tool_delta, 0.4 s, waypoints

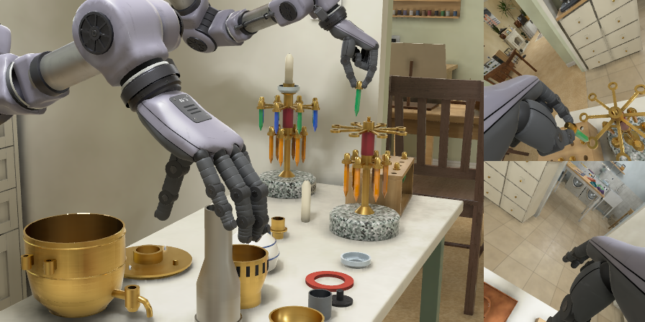R -33 235 772, 0 100 0, 88 0 -47, 96, tips 15 -12 123, 26 105 124, 5 106 125, -16 106 122, -40 102 103. L 259 189 1644, 0 100 0, -100 0 2, 0, tips 14 -36 124, 21 -57 125, 5 -45 63, -12 -43 56, -28 -40 51. Base. Camera 506, 0 22 98, 100 -1 0

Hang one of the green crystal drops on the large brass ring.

R500500500 L502502524504501500501t504488496i499512495m500500500r500500500l500500500
